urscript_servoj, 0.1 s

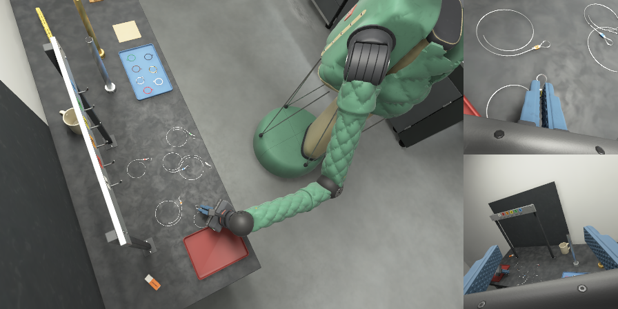R joints 63 25 -11 118 -94 73 10, 684 -105 727, 37 93 -7, 92 -37 -12, 110. L joints -21 27 58 105 -111 81 -46, 416 826 40, 71 -11 -70, -15 -99 0, 5. Torso joints 716. Camera 407 1018 1198, -2 -37 -93, -93 -33 15
servoj([1.1073, 0.4400, -0.1916, 2.0576, -1.6486, 1.2774, 0.1828]) # right
rq_move(0) # right
servoj([-0.3660, 0.4783, 1.0143, 1.8363, -1.9392, 1.4065, -0.7966]) # left
rq_move(243) # left
set_torso([0.716])

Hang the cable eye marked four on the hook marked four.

servoj([-0.3555, 0.5125, 1.0380, 1.8944, -1.9390, 1.4573, -0.7079]) # left
rq_move(254) # left
